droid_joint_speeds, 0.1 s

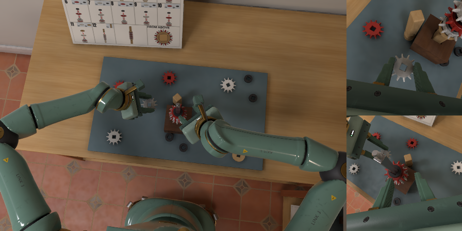R joints 103 34 -93 121 -137 76 29, 488 -23 191, 43 39 -81, 69 -72 2, 43. L joints 104 44 -115 101 -88 39 -31, 534 119 78, 19 -54 -82, -94 -34 0, 39. Torso joints 279. Base. Camera 274 -21 1125, 21 5 -98, 13 -99 -2

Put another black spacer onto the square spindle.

[-0.22, 0.38, -0.04, -0.37, 0.25, -0.44, -0.59, 0.61, 0.42, 0.06, 0.20, 0.16, 0.15, 0.50, -0.07, 0.74, -0.001, 0.000, 0.000, 0.00]
